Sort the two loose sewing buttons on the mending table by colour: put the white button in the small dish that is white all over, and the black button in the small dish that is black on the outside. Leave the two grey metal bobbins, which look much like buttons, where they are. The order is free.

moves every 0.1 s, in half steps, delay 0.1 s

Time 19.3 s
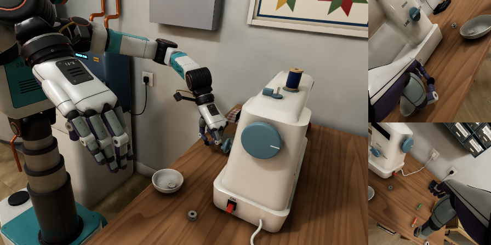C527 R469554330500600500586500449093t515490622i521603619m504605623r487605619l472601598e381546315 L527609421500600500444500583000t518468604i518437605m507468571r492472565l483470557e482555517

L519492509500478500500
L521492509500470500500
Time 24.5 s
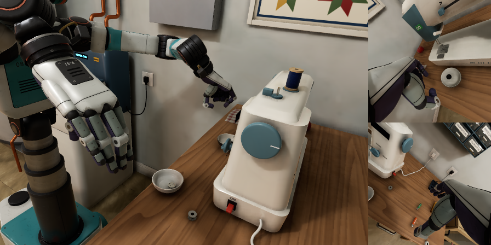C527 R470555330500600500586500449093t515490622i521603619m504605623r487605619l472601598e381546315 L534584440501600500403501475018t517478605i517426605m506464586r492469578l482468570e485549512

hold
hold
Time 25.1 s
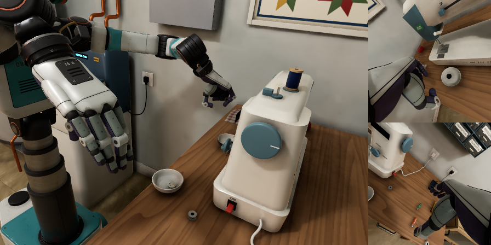C527 R470555330500600500586500449093t515490622i521603619m504605623r487605619l472601598e381546315 L534584440500600500403500475018t517478605i517426605m506464586r492469578l482468570e485549512

hold
hold
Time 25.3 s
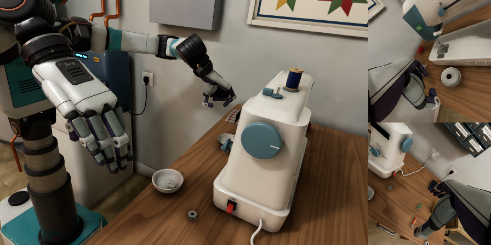C527 R470555330500600500586500449093t515490622i521603619m504605623r487605619l472601598e381546315 L534584440500600500403500475018t517478605i517426605m506464586r492469578l482468570e486549512

R498498501
L498500501
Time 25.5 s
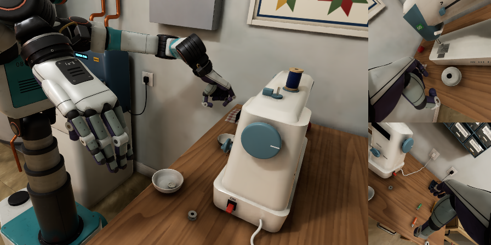C527 R469554330500600500586500449093t515490622i521603619m504605623r487605619l472601598e381546315 L534584440500600500403500475018t517478605i517426605m506464586r492469578l482468570e485549513

L502500499
hold
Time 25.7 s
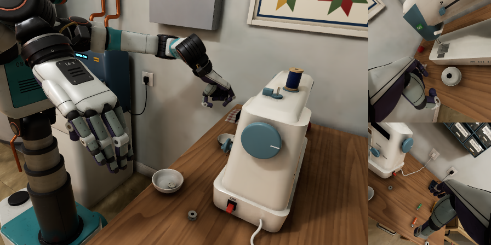C527 R470555330500600500586500449093t515490622i521603619m504605623r487605619l472601598e381546315 L534584440500600500403500475018t517478605i517426605m506464586r492469578l482468570e485549513

L499498498
hold
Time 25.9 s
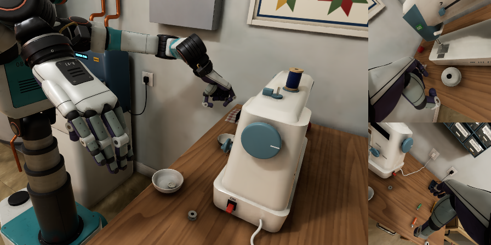C527 R470555330500600500586500449093t515490622i521603619m504605623r487605619l472601598e381546315 L534584440500600500403500475018t517478605i517426605m506464586r492469578l482468570e485549512

hold
L498500504
hold
hold
L500498500
done
